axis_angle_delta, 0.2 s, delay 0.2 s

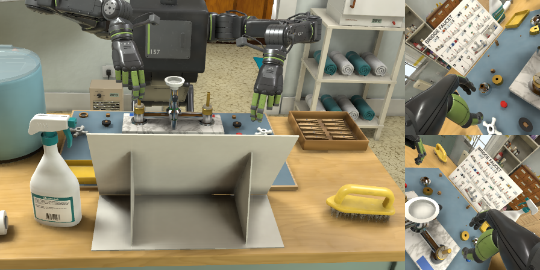R 542 -110 162, 1 1 -100, 95 30 1, 51, tips 15 14 125, 23 80 126, 6 80 126, -10 40 65, -22 39 59. L 573 244 115, 1 -1 -100, -94 34 -1, 51, tips 15 -14 125, 24 -80 126, 6 -80 125, -10 -41 64, -22 -39 59. Base. Camera 1774 -72 744, -86 11 -50, 9 99 7

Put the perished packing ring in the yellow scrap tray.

right position: -5.0 1.6 -1.3; rotation: 0.00 0.14 0.99 2.4; gripper: 5.0; thumb: 0.0 0.1 0.0; index: 0.0 0.0 0.0; middle: 0.0 0.0 0.0; ring: 0.0 0.0 0.0; little: 0.1 0.0 0.0
left position: -0.4 1.4 -0.3; rotation: 0.61 0.79 -0.11 0.3; gripper: 5.1; thumb: 0.0 0.0 0.0; middle: 0.0 0.0 0.0; ring: 0.0 0.0 0.2; little: 0.0 0.0 0.0
base: 0.0 0.0 0.0
